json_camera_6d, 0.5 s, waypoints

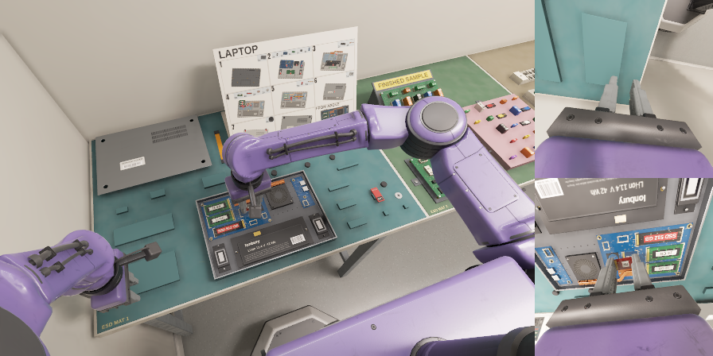R -44 67 731, -1 54 84, -92 32 -22, 29. L -287 237 599, -3 54 84, 32 80 -50, 25. Base. Camera 712, 2 -54 -84
{"right": {"position": [-0.044, 0.067, 0.731], "rotation": [0.385, 0.780, -0.494, -0.923, 0.319, -0.217], "gripper": 0.029}, "left": {"position": [-0.287, 0.237, 0.599], "rotation": [0.946, -0.257, 0.196, 0.322, 0.801, -0.504], "gripper": 0.025}, "base": [0.000, 0.000, 0.000]}

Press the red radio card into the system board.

{"right": {"position": [-0.058, 0.076, 0.746], "rotation": [0.332, 0.798, -0.502, -0.943, 0.268, -0.197], "gripper": 0.024}, "left": {"position": [-0.287, 0.237, 0.599], "rotation": [0.946, -0.257, 0.196, 0.322, 0.801, -0.504], "gripper": 0.025}, "base": [0.000, 0.000, 0.000]}
